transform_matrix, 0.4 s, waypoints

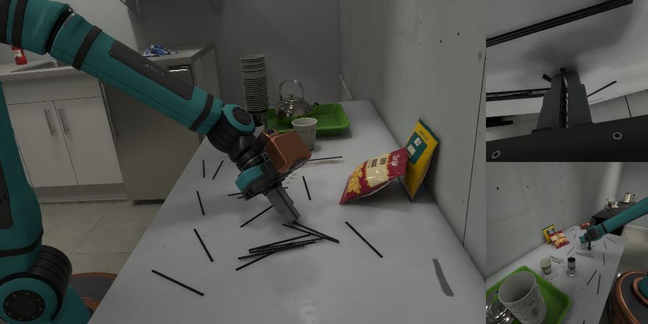R 595 237 16, 66 -26 -71, 37 93 0, 4. Camera 857 -414 431, -44 81 -38, 89 44 -11
matrix: -0.658 0.367 0.658 0.595 0.262 0.930 -0.256 0.237 -0.706 0.004 -0.708 0.016; gripper: 0.004

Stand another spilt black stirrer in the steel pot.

matrix: -0.665 0.366 0.651 0.595 0.261 0.931 -0.256 0.237 -0.700 0.000 -0.714 0.022; gripper: 0.006
